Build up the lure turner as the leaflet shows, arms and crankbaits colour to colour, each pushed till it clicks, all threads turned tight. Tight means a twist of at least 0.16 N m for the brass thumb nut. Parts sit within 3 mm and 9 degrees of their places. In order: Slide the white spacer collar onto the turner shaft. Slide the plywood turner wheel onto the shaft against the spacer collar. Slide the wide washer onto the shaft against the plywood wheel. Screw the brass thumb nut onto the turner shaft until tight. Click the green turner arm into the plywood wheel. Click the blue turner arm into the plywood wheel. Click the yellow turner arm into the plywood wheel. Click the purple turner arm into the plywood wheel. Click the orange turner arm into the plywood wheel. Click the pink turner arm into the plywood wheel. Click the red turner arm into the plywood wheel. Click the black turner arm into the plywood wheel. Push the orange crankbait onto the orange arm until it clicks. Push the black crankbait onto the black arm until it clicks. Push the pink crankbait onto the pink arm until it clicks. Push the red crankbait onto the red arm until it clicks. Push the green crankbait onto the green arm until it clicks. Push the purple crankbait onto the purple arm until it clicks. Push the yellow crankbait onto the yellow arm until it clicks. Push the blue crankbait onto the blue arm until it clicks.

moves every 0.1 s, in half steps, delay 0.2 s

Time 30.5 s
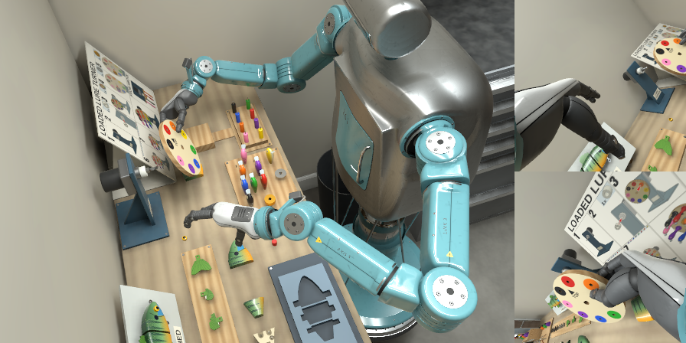C551 R426747490515501401408537487006t514535624i523556625m506556624e509763556 L463727398450586510583551480096t515512623i521394624m504394625e567706346

R489480445485502530500
R488484450487502526500
R484486459490502523500
R485490466492502519500
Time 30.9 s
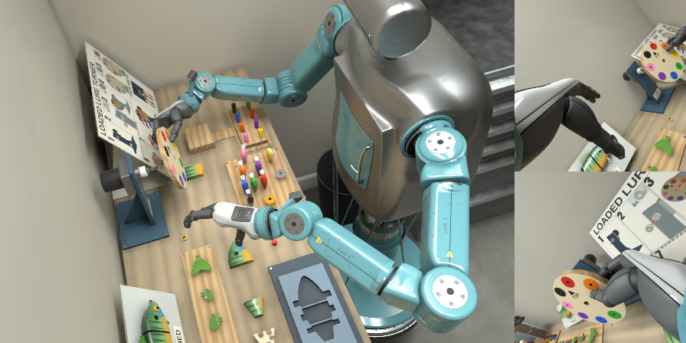C551 R424742478513495401402514486006t514535624i523556625m506557624e509765545 L463727398450586510583551480096t515512623i521394624m504394625e567706346

R484494474494502512500
R486498483496502508500e488494489
R490498490497500505500e490492500
R493500498e492494506
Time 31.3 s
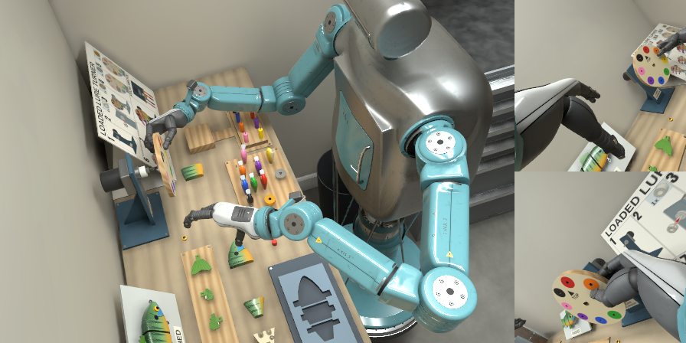C551 R421741472513492401401503487006t514536623i523556625m506557625e506764539 L463727398450586510583551480096t515512623i521394624m504394625e567706346

R497500500e497498505
hold
Rt505528487i498487494
hold
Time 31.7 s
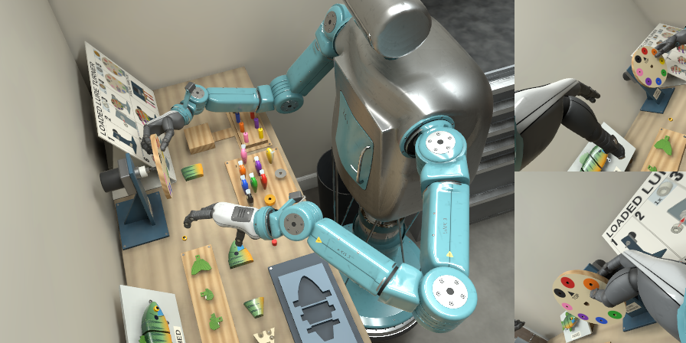C551 R420741472513491401401502487006t514536623i523556625m506557625e505764540 L463727398450586510583551480096t515512623i521394624m504394625e567707346

hold
R499498498497498500500
R495496497494492499500
R492494496494492499500
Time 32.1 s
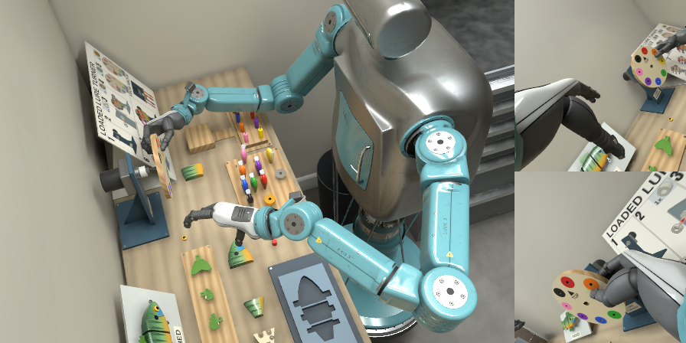C551 R420741472514491401401502486006t514536623i523556625m506557625e505763540 L463727398450586510583551480096t515512623i521394624m504394625e567706346

R490496498
R490498498500498500500
R489498496
R489500496
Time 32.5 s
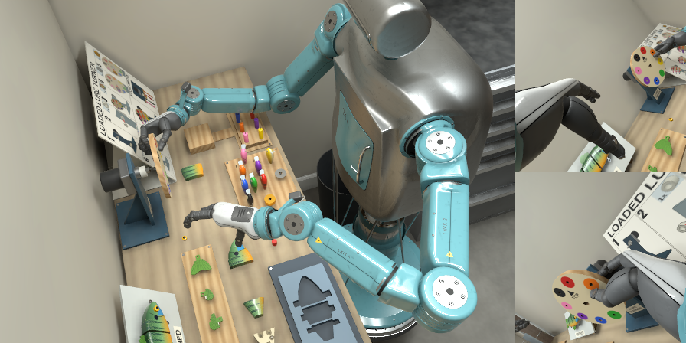C551 R418740471518489402402502482006t515536623i523556625m506557625e502762539 L463727398450586510583551480096t515512623i521394624m504394625e567706346

R490500498
R490500498
R489500496
R489502496
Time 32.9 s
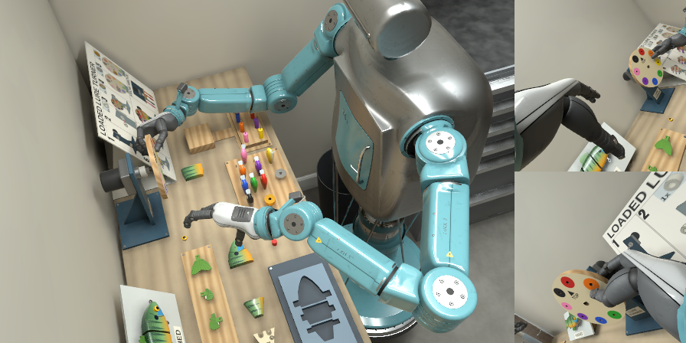C551 R416740471518489402402502482006t515536623i523556624m506557625e500760537 L463727398450586510583551480096t515512623i521394624m504394625e567706346

R490500498
R490500498
R489498496
R489500496
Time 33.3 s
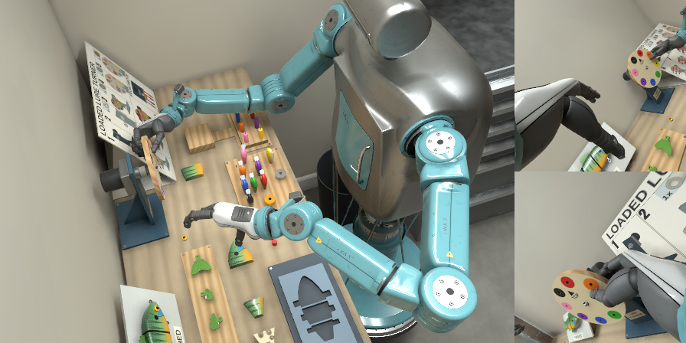C551 R414740470518489402402502482006t515536623i523557625m506557625e498759536 L463727398450586510583551480096t515512623i521394624m504394625e567706346

R489500496e491492502
R490498498e491490508
R490498498e491490508
R493500498e493492503
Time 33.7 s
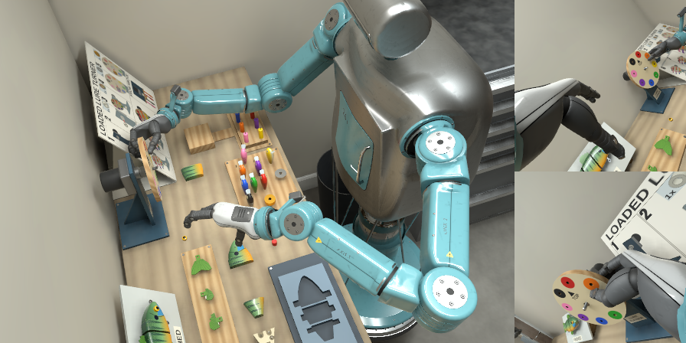C551 R411740469518489402402502482006t515536623i523557625m506557625e496757536 L463727398450586510583551480096t515512623i521394624m504394625e567706346

R496500498
hold
Ri498486494m499490496
hold
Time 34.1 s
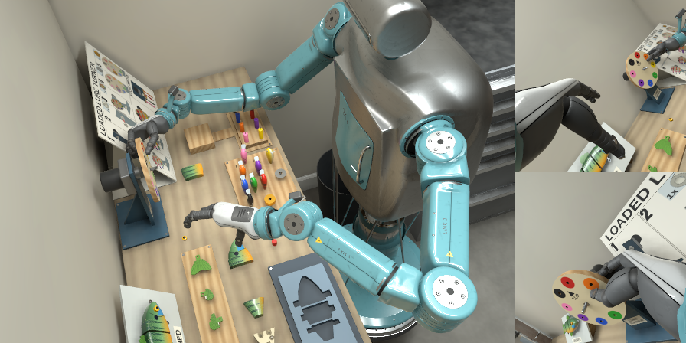C551 R410740469518489402402502482006t515536623i523557625m506557625e495756537 L463727398450586510583551480096t515512623i521394624m504394625e567706346

Rt504521491i498489495m500492497
R498500501t501507498i498496499m500497499
Rt500499500i499501500m500500499
Rt500499500i500501500m500501500
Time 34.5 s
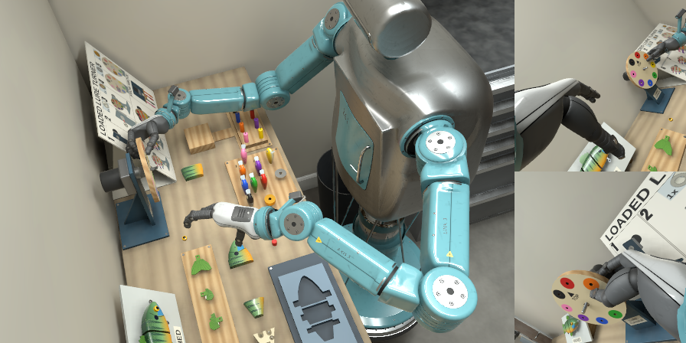C551 R410740469518489402402502482007t515535623i524557625m506557625e495756537 L463727398450586510583551480096t515512623i521394624m504394625e567706346

Rt500499500i500502500m500502500
Rt500499500i500502500m500502500
Rt500495500i500506500m500506500
Rt501494500i500506500m500506500
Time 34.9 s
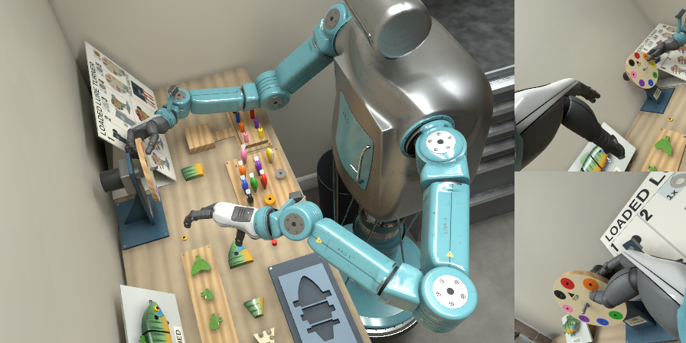C551 R410740469518489402402502482012t514533624i523559625m506559625e495756537 L463727398450586510583551480096t515512623i521394624m504394625e567706346

Rt501496500
hold
Rm500501500
R501500502
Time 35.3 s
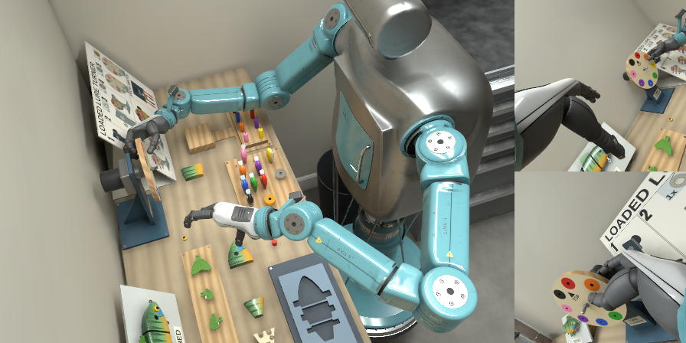C551 R410740469518489402402502482023t515528624i523565625m506565625e495756537 L463727398450586510583551480096t515512623i521394624m504394625e567706346

R499498506
R494494518
R490488532
R492484550501498504500
R501482561503492510500
R524484558506480521500
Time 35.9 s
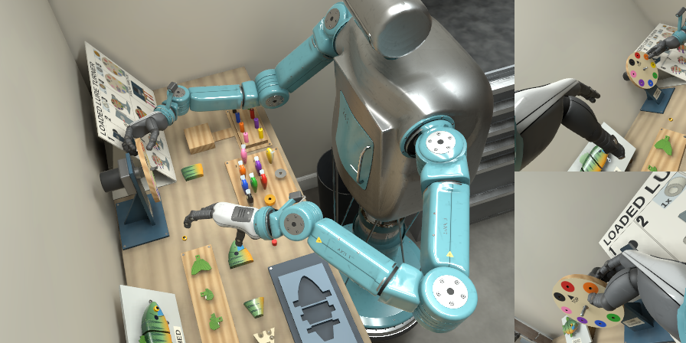C551 R409738474518489402402501482023t515528624i523565625m506566625e494755540 L463727398450586510583551480096t515512623i521394624m504394625e567706346

R549490545511470532500
R565498527511462540500
R571506512511458542500
R571512499512456544500
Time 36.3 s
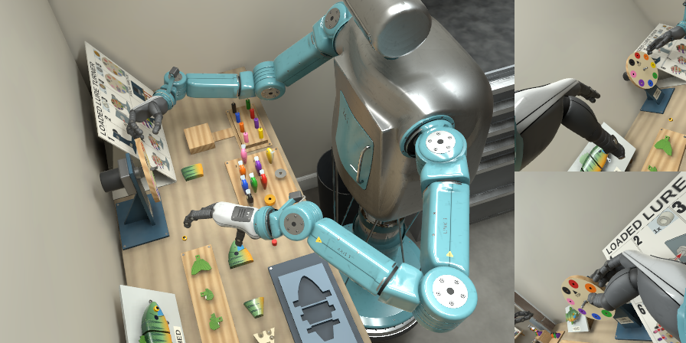C551 R416736485534499406407486467023t515528624i523565625m506566625e492752546 L463727398450586510583551480096t515512623i521394624m504394625e567706346

R572516493512456544500
R574514489512456544500
R575516488512456544500
R574516489510456544500
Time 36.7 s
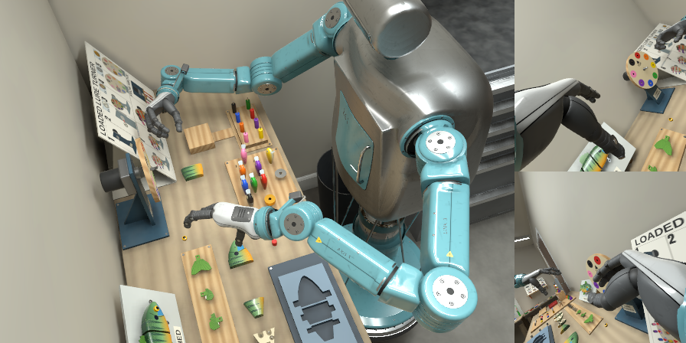C551 R432740485557521421429464439023t515528624i523565625m506566625e490749546 L463727398450586510583551480096t515512623i521394624m504394625e567706346

R574516489510456544500
R575514488510456544500
R575514488508456542500
R574514489506454542500e497496505
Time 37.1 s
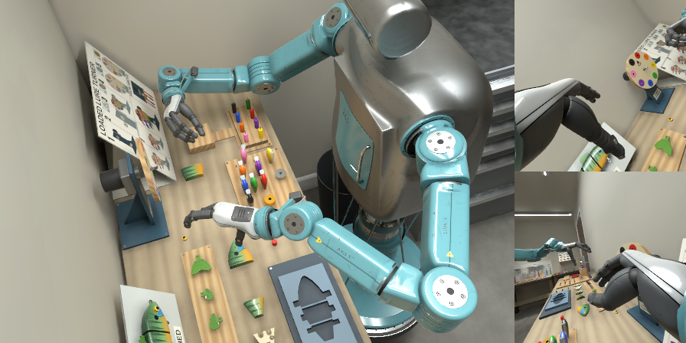C551 R448744484568547443465453419023t515528624i523565625m506566625e489748545 L463727398450586510583551480096t515512623i521394624m504394625e567706346

R575516491506454542500e493488523
R575514491506456542500e494484528
R576514490504456543500e495484525
R576514490504456543500e490482523
